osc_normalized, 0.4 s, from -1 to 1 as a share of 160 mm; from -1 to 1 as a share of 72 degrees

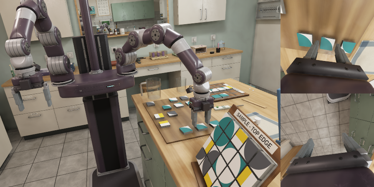R 424 -243 232, 0 0 -100, 0 100 0, 94. L 490 442 41, -1 0 -100, 1 100 0, 54. Base. Camera 1226 29 515, -92 18 -35, 22 97 -9

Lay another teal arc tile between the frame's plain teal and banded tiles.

[-0.002, 0.002, 0.001, 0.000, 0.000, 0.000, -1.00, -0.001, 0.000, -0.047, 0.000, 0.002, -0.008, -0.15, 0.000, 0.000, 0.000]
